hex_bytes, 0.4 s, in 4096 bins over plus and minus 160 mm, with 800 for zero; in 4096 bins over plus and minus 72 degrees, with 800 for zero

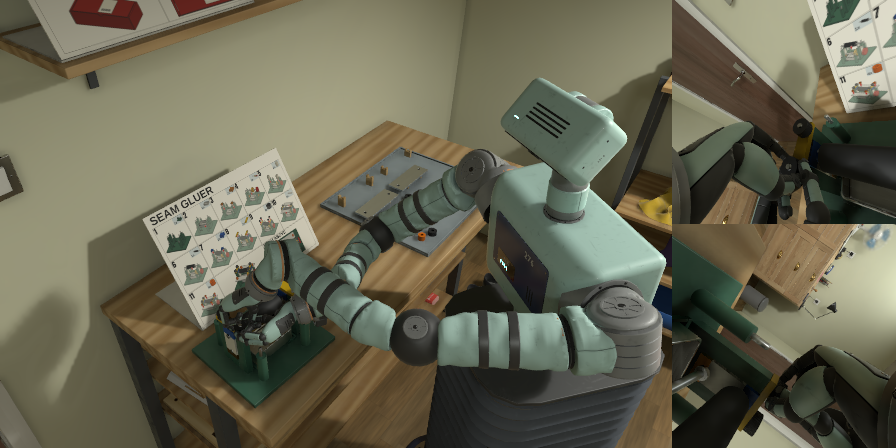R -195 842 746, -92 24 31, -32 0 -95, 9, tips 13 24 104, 14 55 104, 5 36 60. L -199 837 747, -1 100 0, 99 1 16, 10, tips 14 -23 104, 13 -54 105, 6 -36 60. Base. Camera 992, 0 61 79, 100 0 0

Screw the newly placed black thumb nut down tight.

7FD80C802909806844FFF80180C7F28008008008018027D87F67FF8017FF7FB912FFF7F17FB7FC8008008008017FF7DD800800800
